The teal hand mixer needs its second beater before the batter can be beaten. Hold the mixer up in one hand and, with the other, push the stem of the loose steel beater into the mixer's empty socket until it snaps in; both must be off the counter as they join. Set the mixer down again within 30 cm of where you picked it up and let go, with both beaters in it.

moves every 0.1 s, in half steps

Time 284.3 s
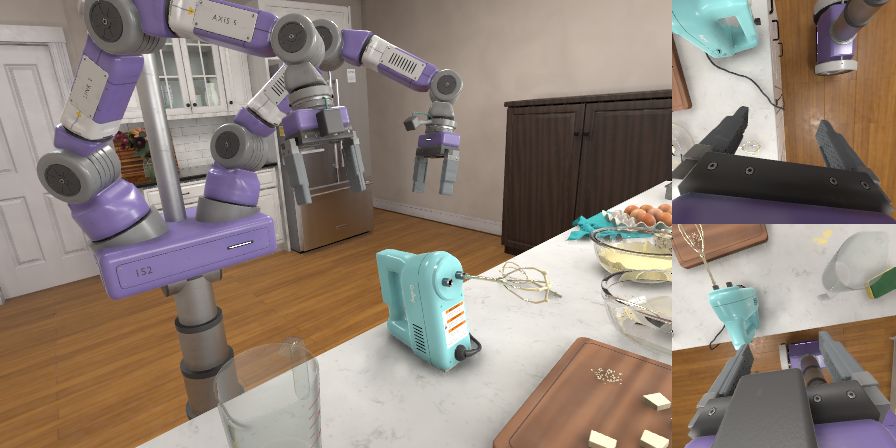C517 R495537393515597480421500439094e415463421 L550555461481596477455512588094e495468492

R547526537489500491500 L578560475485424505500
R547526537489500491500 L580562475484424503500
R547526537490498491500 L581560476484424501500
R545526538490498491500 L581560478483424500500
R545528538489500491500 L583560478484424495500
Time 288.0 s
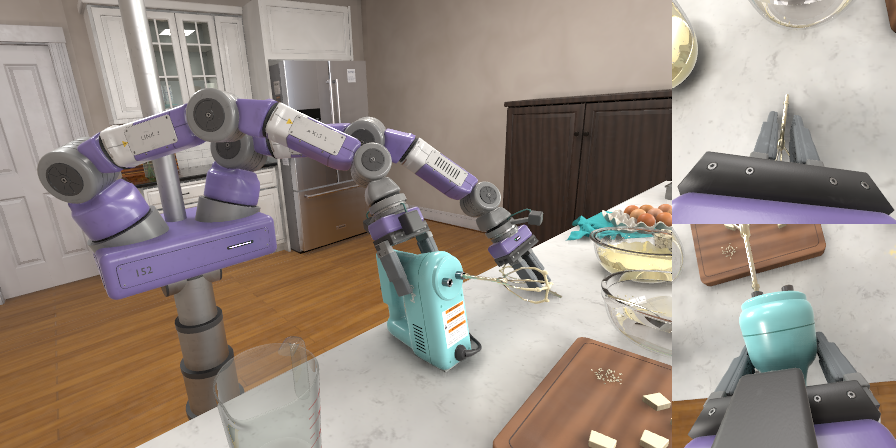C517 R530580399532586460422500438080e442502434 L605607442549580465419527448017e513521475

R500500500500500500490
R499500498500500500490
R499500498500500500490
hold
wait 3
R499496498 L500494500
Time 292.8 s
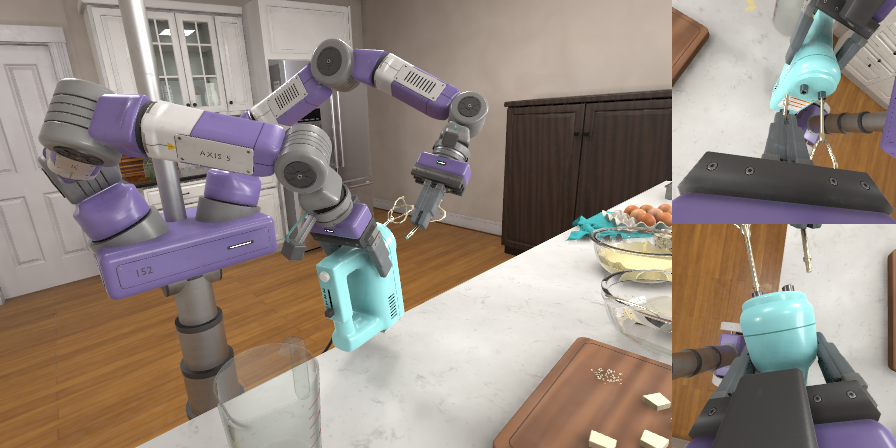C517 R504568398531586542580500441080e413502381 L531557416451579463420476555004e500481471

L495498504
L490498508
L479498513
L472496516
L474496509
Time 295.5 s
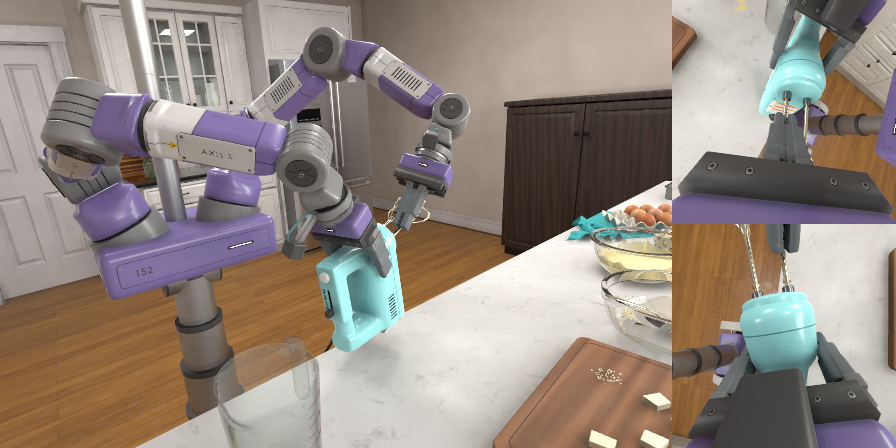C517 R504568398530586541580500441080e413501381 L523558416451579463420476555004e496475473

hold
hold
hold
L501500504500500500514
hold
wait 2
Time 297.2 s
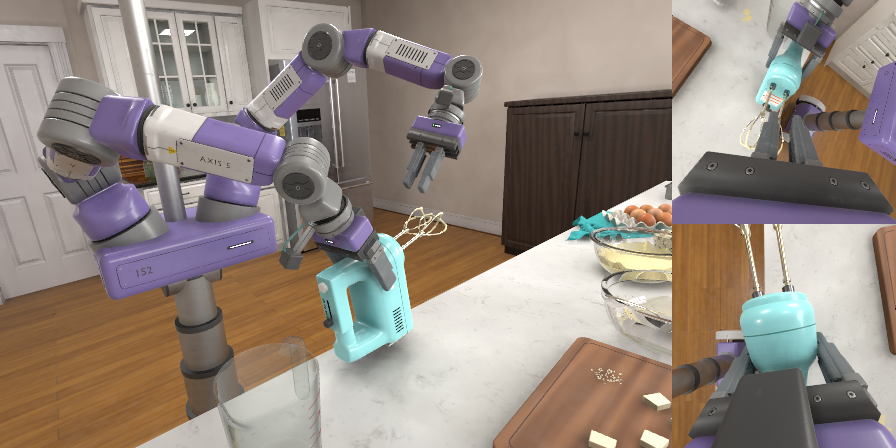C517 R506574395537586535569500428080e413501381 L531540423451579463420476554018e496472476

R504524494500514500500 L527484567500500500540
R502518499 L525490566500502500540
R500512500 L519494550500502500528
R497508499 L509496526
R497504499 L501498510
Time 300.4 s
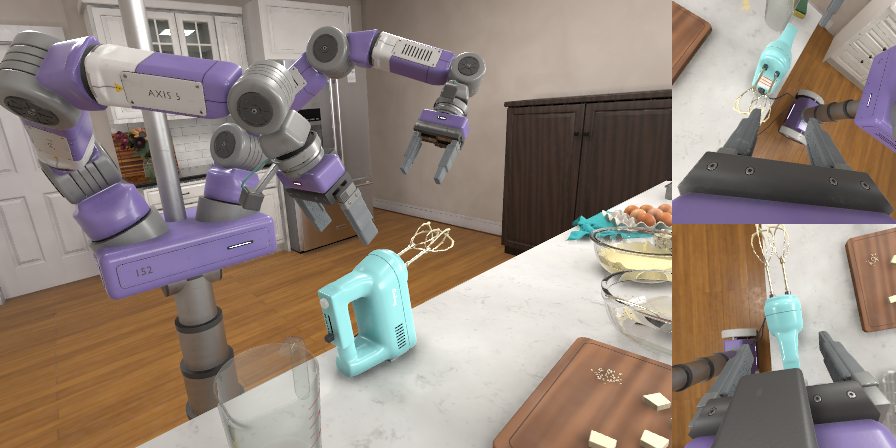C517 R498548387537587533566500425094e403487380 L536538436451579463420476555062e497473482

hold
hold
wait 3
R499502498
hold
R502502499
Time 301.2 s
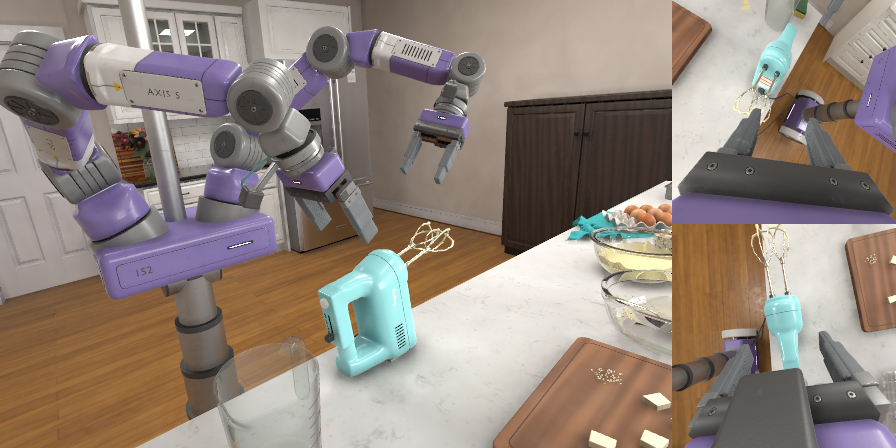C517 R498548387537587533566500425094e403487380 L536538436451579463420476555062e497473482

hold
hold
hold
hold
hold
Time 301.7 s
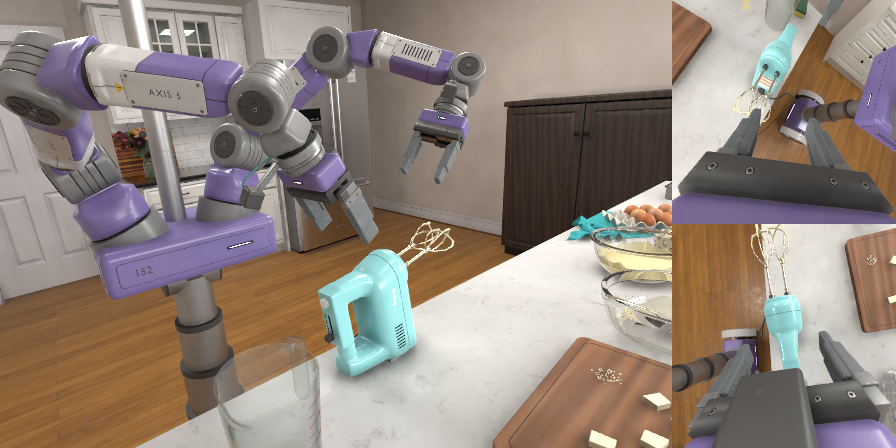C517 R498548387537587533566500425094e403487380 L536538436451579463420476555062e497473482

hold
hold
hold
hold
hold
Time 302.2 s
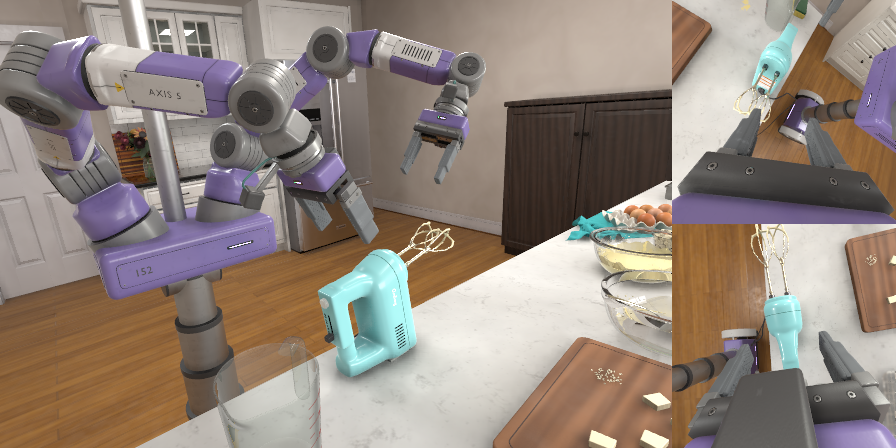C517 R498548387537587533566500425094e403487380 L536538436451579463420476555062e497473482

done
